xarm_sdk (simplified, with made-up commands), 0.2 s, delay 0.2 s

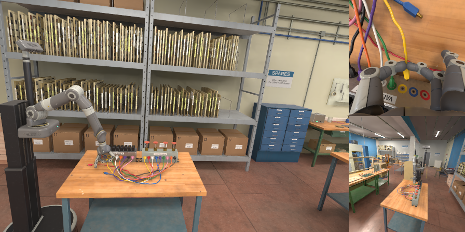R 598 -24 51, 19 5 -98, -98 -5 -19, 0, tips 0 -13 159, 30 95 176, 0 8 161, -30 106 172. Base. Camera 862 -1673 925, 18 95 -24, 98 -17 8
arm.set_servo_cartesian([598.0, -23.9, 50.6, -169.1, 2.3, -86.5])
arm.set_gripper_position(0)
arm.move_thumb(0.0, -12.8, 158.8)
arm.move_index(30.3, 94.8, 176.3)
arm.move_middle(0.0, 8.4, 160.7)
arm.move_ring(-30.3, 106.1, 171.6)
base.move(0.0, 0.0, 0.0)

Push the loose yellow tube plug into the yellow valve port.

arm.set_servo_cartesian([599.3, -1.2, 54.2, -166.1, 2.0, -90.2])
arm.move_thumb(0.0, 2.7, 148.0)
arm.move_index(30.3, 94.2, 176.7)
arm.move_middle(0.0, -15.5, 143.8)
arm.move_ring(-30.3, 108.5, 169.9)
